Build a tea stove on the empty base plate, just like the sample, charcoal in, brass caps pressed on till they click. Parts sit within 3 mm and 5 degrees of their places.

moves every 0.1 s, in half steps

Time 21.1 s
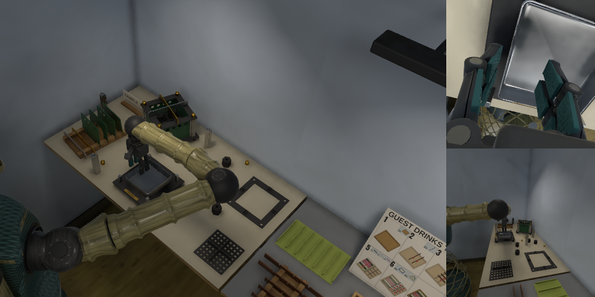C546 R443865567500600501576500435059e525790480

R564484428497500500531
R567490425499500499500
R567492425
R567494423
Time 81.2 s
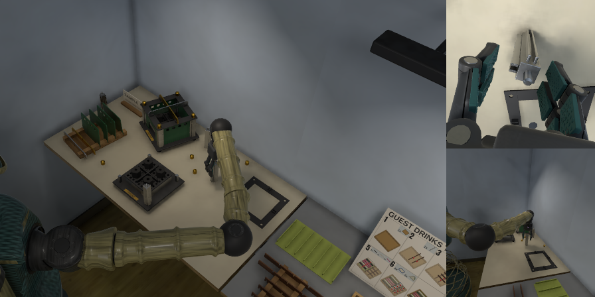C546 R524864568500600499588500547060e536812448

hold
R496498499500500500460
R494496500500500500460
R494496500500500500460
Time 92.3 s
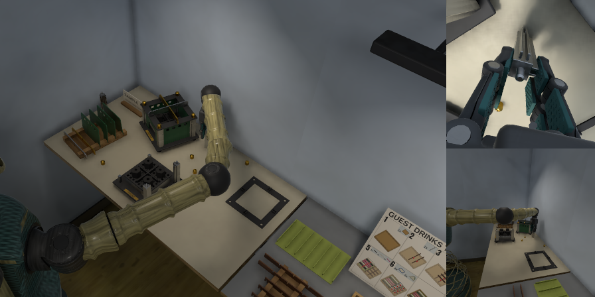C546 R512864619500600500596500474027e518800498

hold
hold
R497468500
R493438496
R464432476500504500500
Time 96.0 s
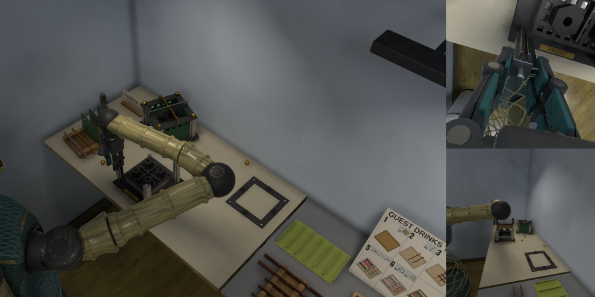C546 R420849555501600499577499436027e521790489

R499522499e500512503
R499530499e504520501
R500536500e500514503
R500530500e503510500
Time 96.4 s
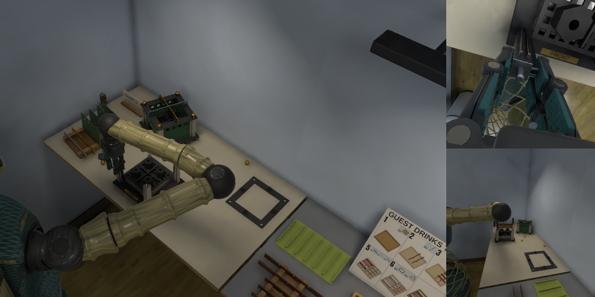C546 R420856554501600499577499436027e522793490

R499518499
R499508499
hold
R500504500500500500500
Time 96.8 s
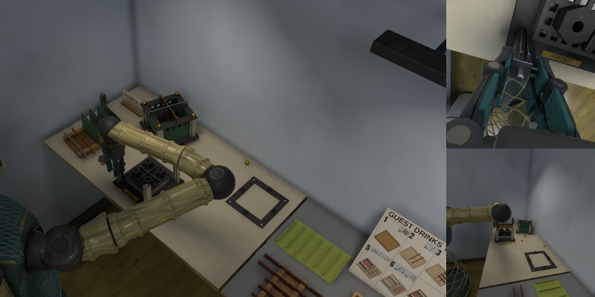C546 R420857554501600500577499436027e522794490

hold
R500506500500500500519
hold
hold
hold
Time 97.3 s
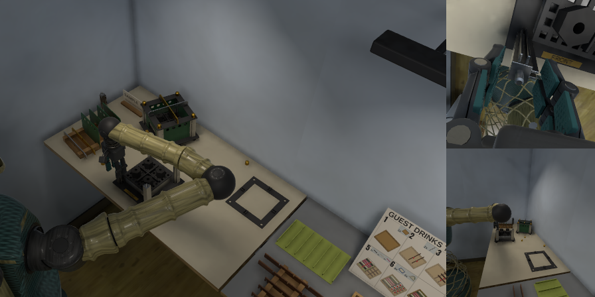C546 R420859554501600500577499436046e522794490

R497494500
R497474500
R499450501500500500514
R497426506
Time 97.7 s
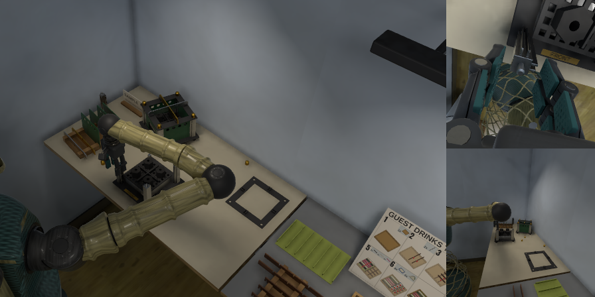C546 R420853555501600500577499436047e522792489

R492416517501498499500
R481434548501494499500e475472537
R471462578500490497500
R472482595501488496500
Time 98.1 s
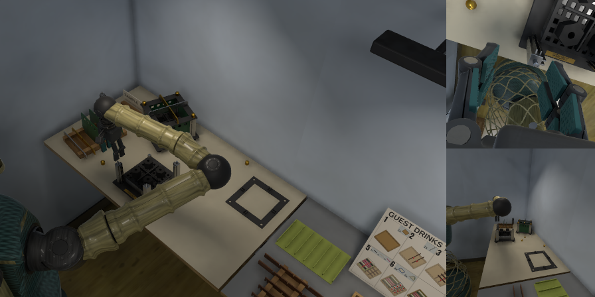C546 R416839565502600501579499439060e516785497

R470490597504488496500e451478567
R469496595506488497500e453490566
R466500598506486497500e447488566
R466504601504486499500e447490563
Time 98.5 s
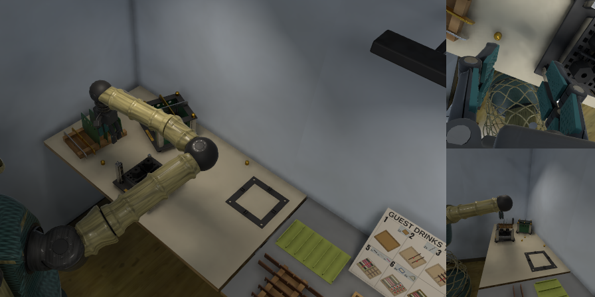C546 R409837586504600503585498447060e505781512

R466504598506488500500e449496559
R468506597507488498500e443494559
R469508598506488497500e443498556
R468508599507486498500e441500555
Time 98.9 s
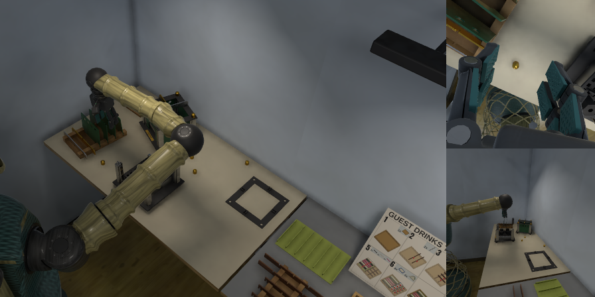C546 R402838607504600506589499455060e492780525

R469508598507486498500e440504553
R470510597506488497500e439508552
R469510598507488498500e436510552
R469510598507488498500e433508549
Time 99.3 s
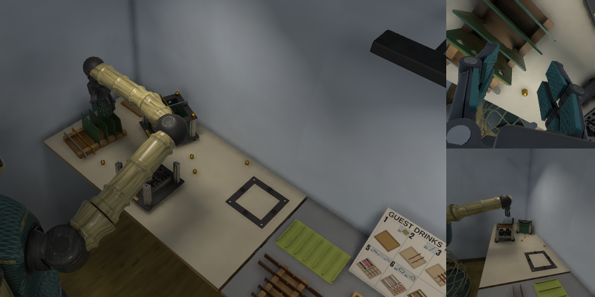C546 R396840626505600509593499463060e477781537

R469512598507488498500e431514548
R467512597507488498500e427516546
R470514597507488498500e424520546
R470516597508488497500e421522544
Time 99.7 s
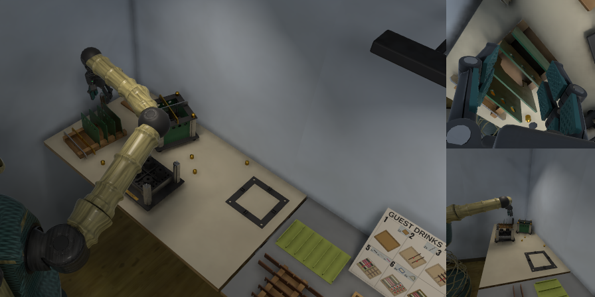C546 R388842650504599513596500473060e461784548

R472518590507488498500e420520539
R477520570507490498500e438520529
R487518545
R493510521504498499500
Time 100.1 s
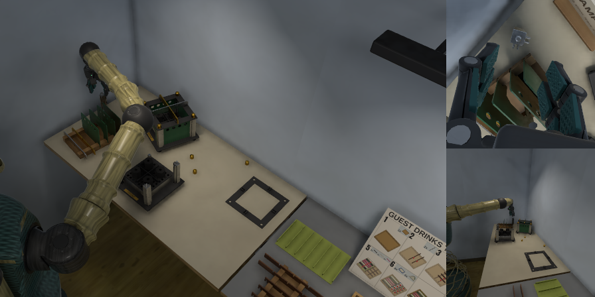C546 R383846665504599516598499479060e446788554

R497506506
hold
hold
hold
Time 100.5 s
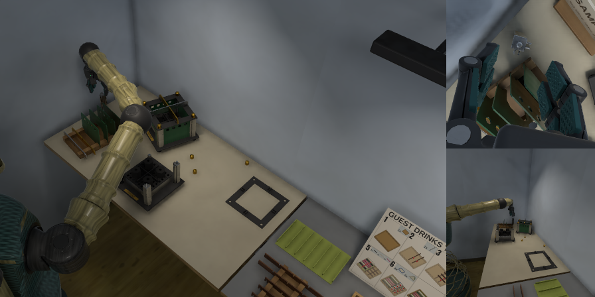C546 R382847667504598517598499480060e445789555

hold
R497524506500498500484
R496550510499496501500
R497566514e493540507
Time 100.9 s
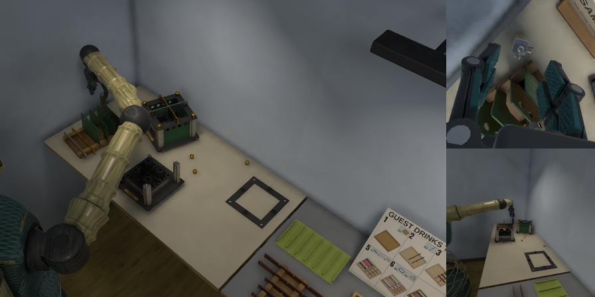C546 R382852668503599516598500481049e444791555

R503562511
R500546506
R499526504
R499514501
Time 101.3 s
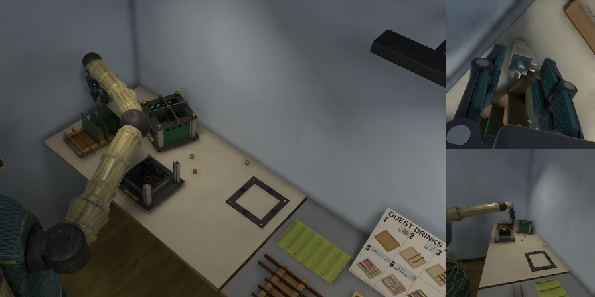C546 R382863670503599516598500482044e443797557

hold
hold
R499498499501500501460
R497498500501500501460
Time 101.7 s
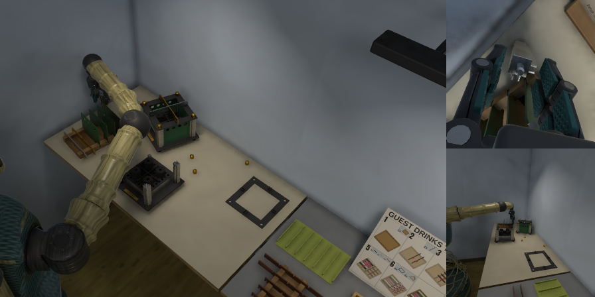C546 R382863670503599517598500482042e443797557

R500500500500500500460
R500500500500500500473
hold
hold
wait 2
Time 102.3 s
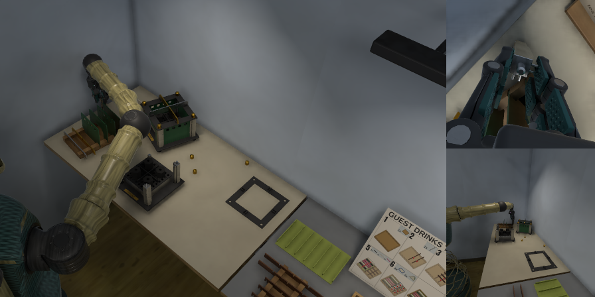C546 R382863670503599517598501482027e444797557

R500468500
R500432500e497470497
R500402494e500460494
R505392489e504450490
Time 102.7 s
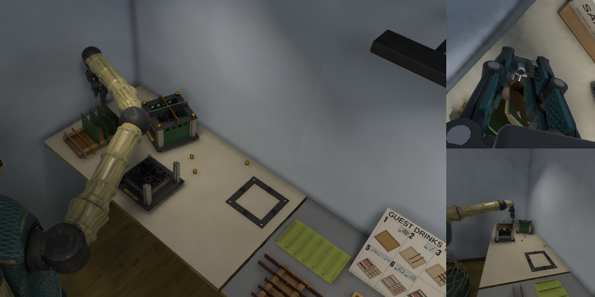C546 R382851670503599517598501482027e444792556

R514392480500504500500e515448484
R524398467499506499500e529450478
R537412453499508499500e550450468
R549428438500512500500e571454458
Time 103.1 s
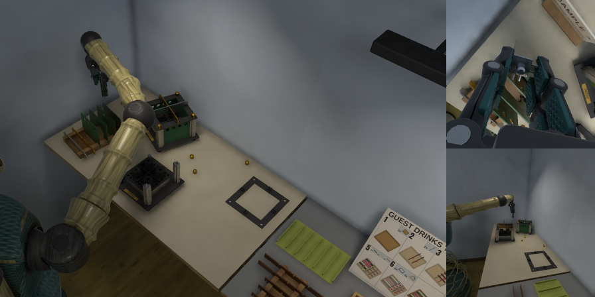C546 R388829663504599517597500478027e451780551

R558450426500514500500e587472453
R564468417500514500500
R567490414497516500500
R567502411497516500500e592494439
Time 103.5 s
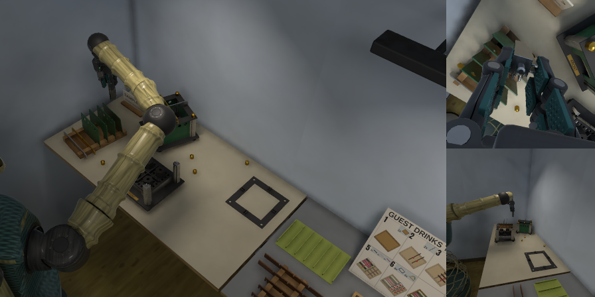C546 R401822646506598517594500467027e471775539

R567514411497516500500e591510441
R568522413497516500500e587510436
R567526414497514500500e581514437
R565528413497514500500e580518432
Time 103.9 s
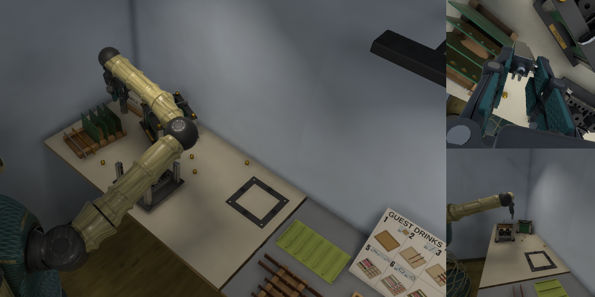C546 R415825629508598516590500457027e491777525

R564530414500516500500e575520431
R564530414500516500500e571522430
R564532414497516500500e567524428
R564534414497516500500e563528427
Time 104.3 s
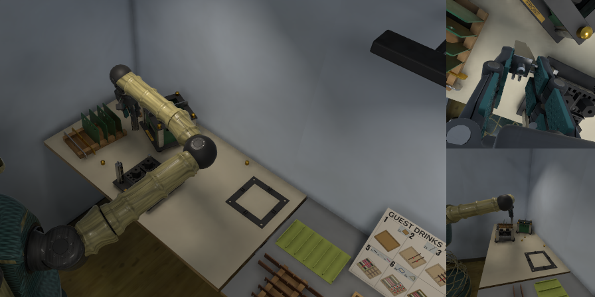C546 R431832608510598515584500446027e507781509

R562536416497514500500e561532423
R561536417499514499500e557530421
R553536426499514499500e547532431
R540536441499510499500
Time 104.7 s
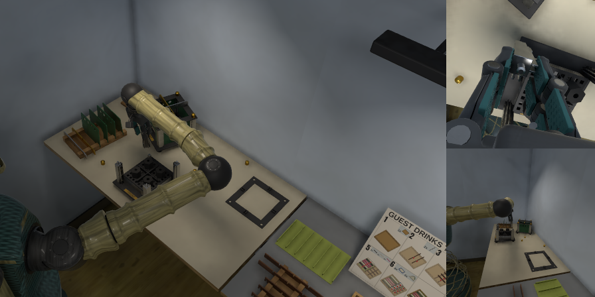C546 R445840591512598514578500437027e519788493

R524524467497506500500
hold
R500498497
R499498499501500499500
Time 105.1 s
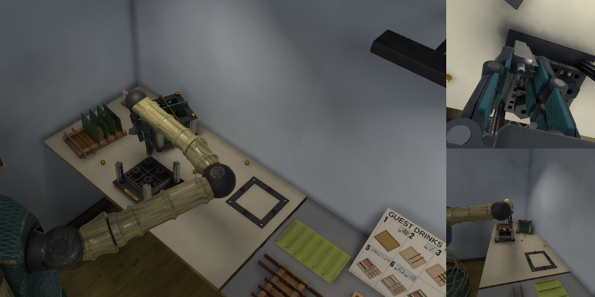C546 R448844587512599512576499435027e522791489

hold
hold
R493504502
R487510502
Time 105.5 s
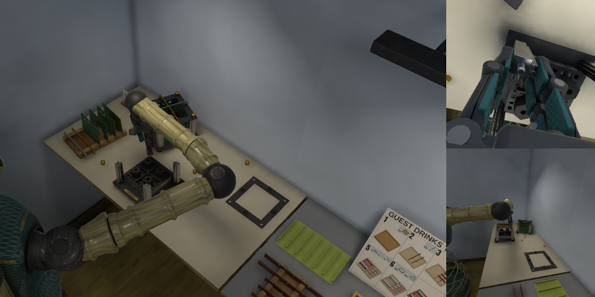C546 R448844587512598513576499435027e522791489

R492512500500498500500
R497510500
R499510499
R499510499
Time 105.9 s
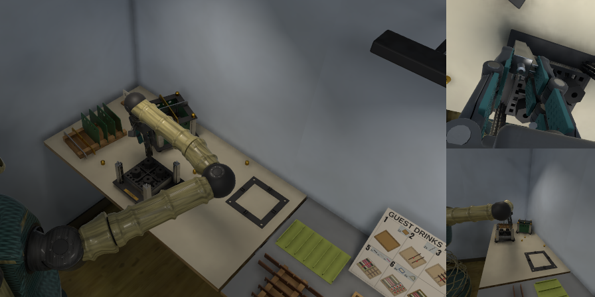C546 R447847587512598513577499436027e521791489

R499516499
R500524500
R500532500501500501500
R500534500
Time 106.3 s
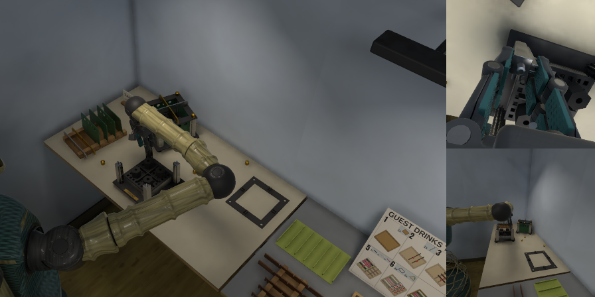C546 R447853587512598513577499436027e522793489

R500528500
R499518501
R499508501
hold
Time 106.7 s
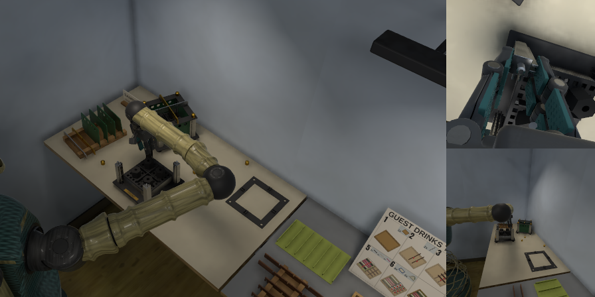C546 R447857587512598513577500436027e522794490

R500504500
hold
R499504501499500501519
hold
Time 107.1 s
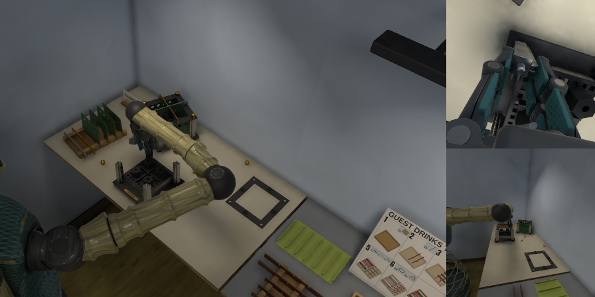C546 R447857587511598513577500436028e522794489

R500504500500500500500
Re501506499
R499494499
R497474500
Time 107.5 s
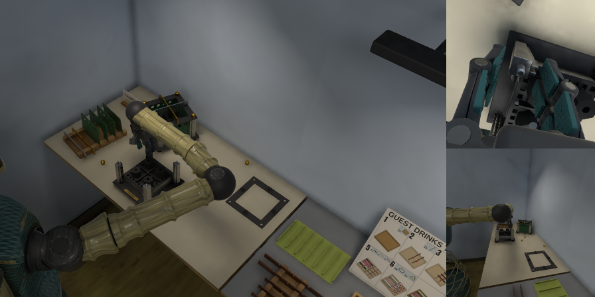C546 R447857587511598513577500436047e522794489

R497448500500500500486
R492430503500496500500e496480501
R482428507499488501500e490482513
R468452516499478501500
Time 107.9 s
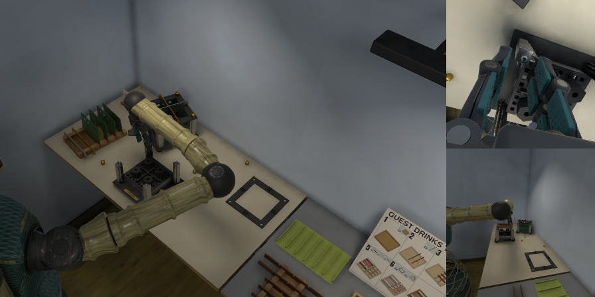C546 R446845588511599513578500438032e521791490

R456476522499472501500
R452490523497468503500
R451494525497468503500
R452496523497468503500
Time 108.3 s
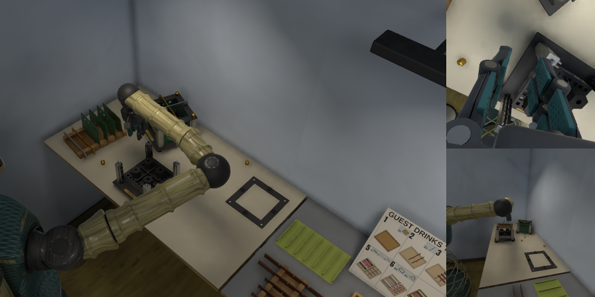C546 R435840593505599513591501459033e516787497

R452496523497468503500e476496536
R452496523497468503500e475498537
R452496523497468503500e474498539
R452498523497468503500
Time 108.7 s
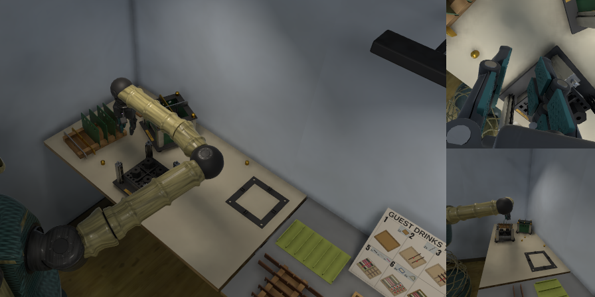C546 R425840598500599511599502483033e511786506

R452498523497468500500
R452498523497468500500
R452498523496468501500
R454498522496468501500
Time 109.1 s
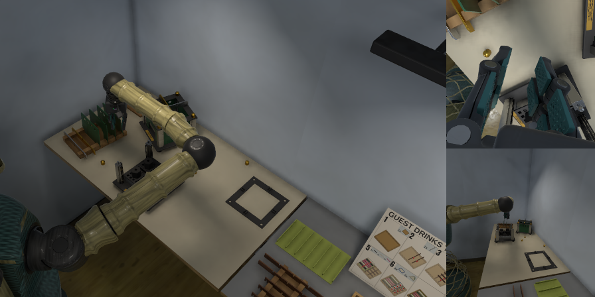C546 R414839603497600507600502508033e503784514

R454498525497468500500e468504539
R452500523497468500500
R452502523496468501500
R452500523496468501500
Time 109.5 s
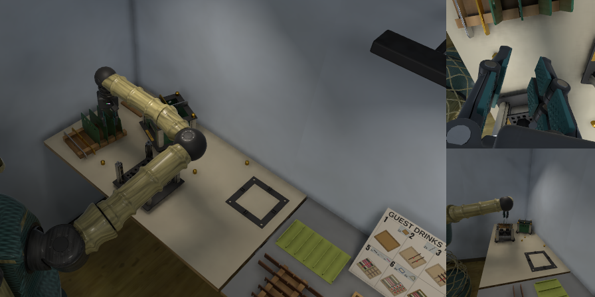C546 R404839608495600503595504532033e495784523

R454502522497468500500
R454504522497468500500e458502537
R454504525497468500500e458508537
R455506523499470499500e455504537
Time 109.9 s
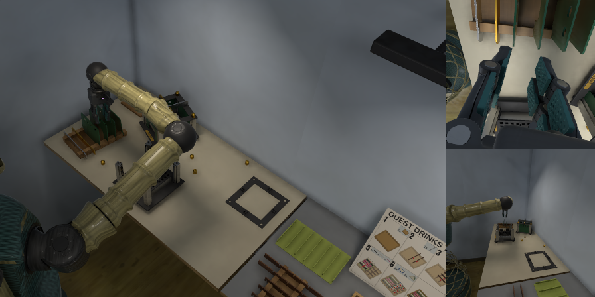C546 R395840613495600499585505552033e486784532

R458508520499472499500e459504533
R469510515499478499500e472508523
R480510509499486499500
R490508504
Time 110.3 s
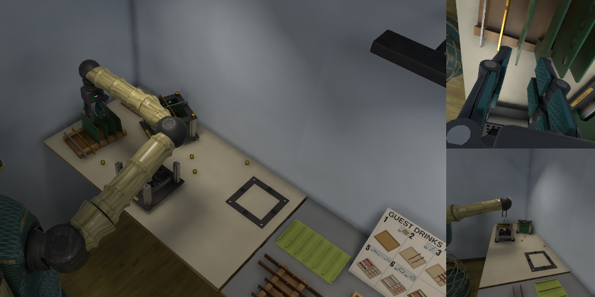C546 R387842617497600496574505567033e479785537

R497502500500498500500
hold
hold
R476520522500500500487
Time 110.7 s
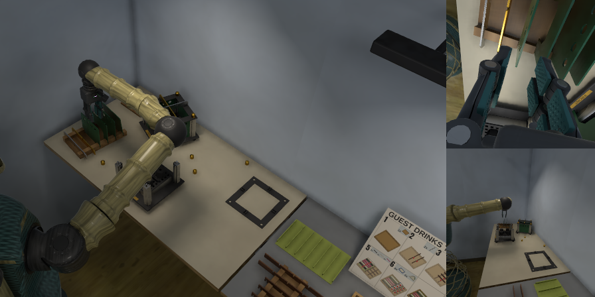C546 R386843617497600496573505568033e478785538

R455542543
R455570540500500500500e459534533
R473582522e478542523
R490570507e492534511
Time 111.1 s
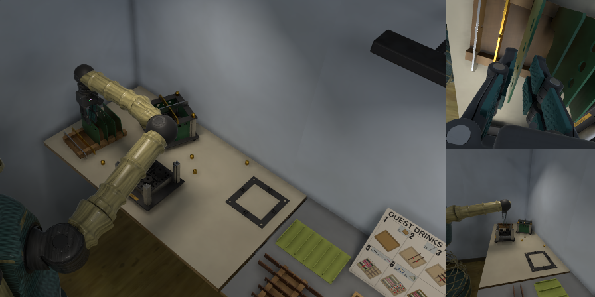C546 R378857624497600495573506568020e470791544

R496546501
R493522499
hold
hold
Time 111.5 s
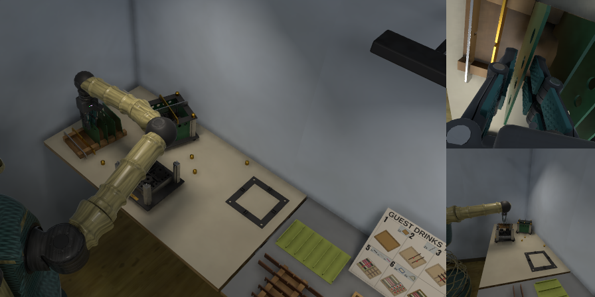C546 R377863624496600496573505568020e469794545

R500500500500500500480
R500500500
hold
hold
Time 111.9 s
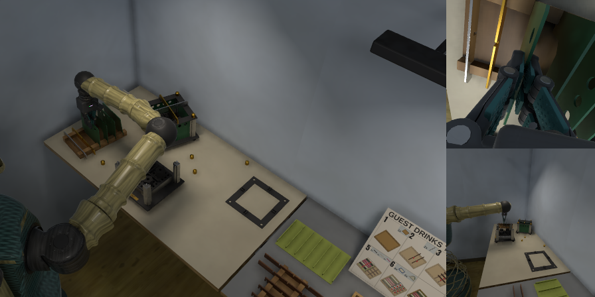C546 R378863624496600496573506568003e469794545

hold
hold
R500476500
R500452500
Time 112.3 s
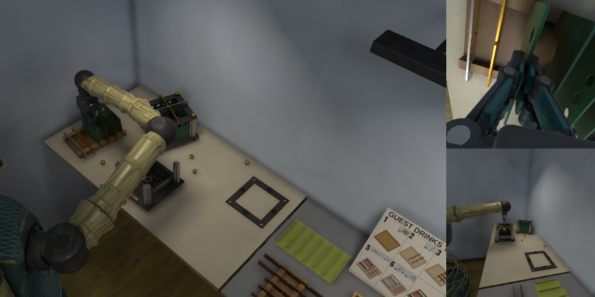C546 R378862624496600496573506568003e469793545

R500424497e501470493
R503406494500504500500e505466489
R518406481500516500500e522462477
R533414468501526499500
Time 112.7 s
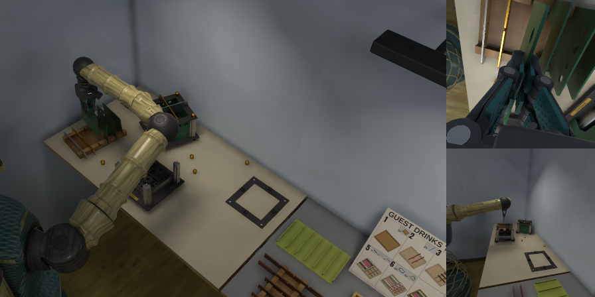C546 R381842622496600497578505562003e471785542

R545432460501532499500
R547448457500534500500
R547462457500536500500e552486458
R549468455499536499500
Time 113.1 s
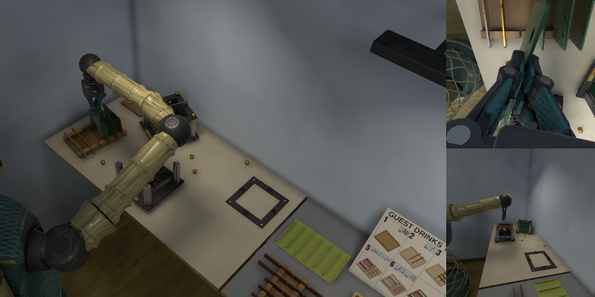C546 R391831613496600499592504540003e482779533

R549474455499536499500
R547476454499536499500
R547480454499536499500e546494455
R549482455500536497500e546500455
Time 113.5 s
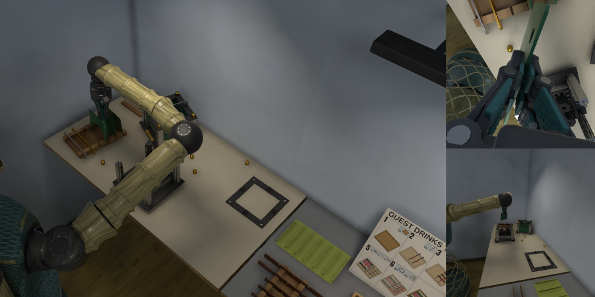C546 R402826603497600500599503513003e493777523

R550484457500536497500
R549484455499536499500
R547484454499536499500
R546486455499536499500
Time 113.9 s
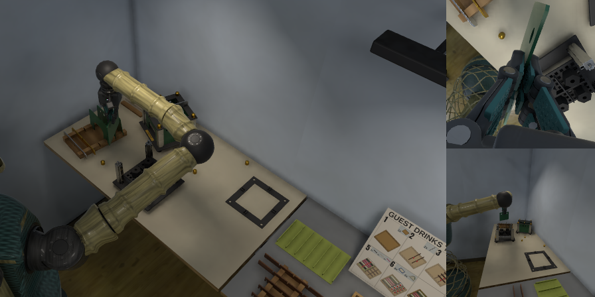C546 R414823593499600500599501485003e502776512

R547488457499536499500e539506451
R547490457499536499500e539512451
R549492455499536499500
R546492455499536499500
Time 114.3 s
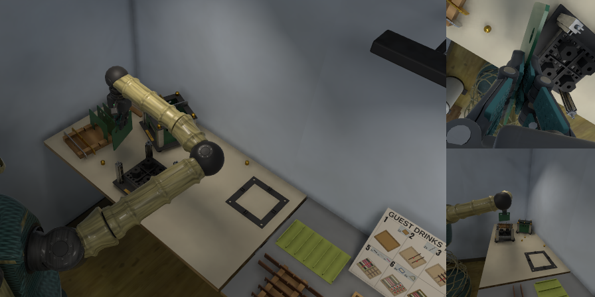C546 R425822584499600500591501459003e511778501

R546498455499534499500
R545506457499534499500
R540520464499530499500
R531530471499524499500e525528469
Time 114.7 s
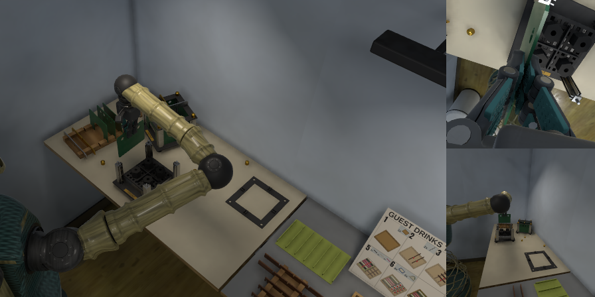C546 R434825575500600500578500438003e518781490

R515522484
R503506494
hold
R499496499
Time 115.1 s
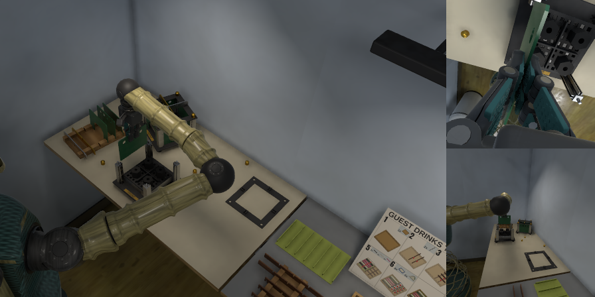C546 R436827574501600500577499436003e520784488

R501498499500502500500
R497502500
R494506500
R494508500
